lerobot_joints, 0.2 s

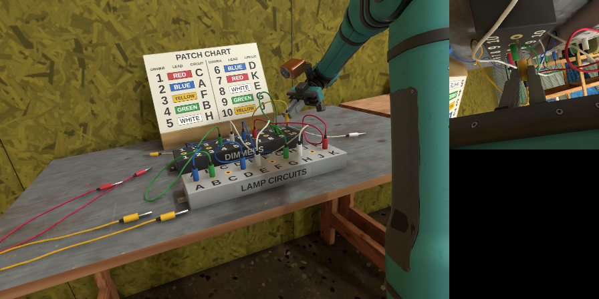R joints 38 12 103 44 112 -135, 582 -229 102, -8 89 -45, -100 -9 0, 12. Camera 4 355 312, 81 -46 -36, -53 -84 -11
{"j1.pos": 38.5, "j2.pos": 11.8, "j3.pos": 102.6, "j4.pos": 44.2, "j5.pos": 111.6, "j6.pos": -134.8, "grip.pos": 11}

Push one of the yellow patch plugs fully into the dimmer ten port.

{"j1.pos": 38.5, "j2.pos": 12.1, "j3.pos": 103.0, "j4.pos": 44.2, "j5.pos": 111.3, "j6.pos": -135.2, "grip.pos": 0}
